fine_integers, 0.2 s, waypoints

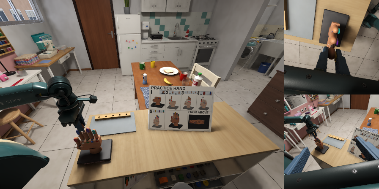R 298 -150 571, 42 84 -35, 90 -43 3, 110. L 321 380 236, 2 1 -100, -90 -44 -2, 17. Base. Camera 112 27 636, 77 25 -59, 31 -95 0
29823,-14985,57110,-18398,-11846,-13054,11000,32098,38032,23556,-26527,16551,-189,1705,0,0,0

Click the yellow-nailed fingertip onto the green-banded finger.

29868,-14989,57018,-18409,-11842,-13050,11000,31959,38130,22746,-26558,16527,-172,2,-1,2,0
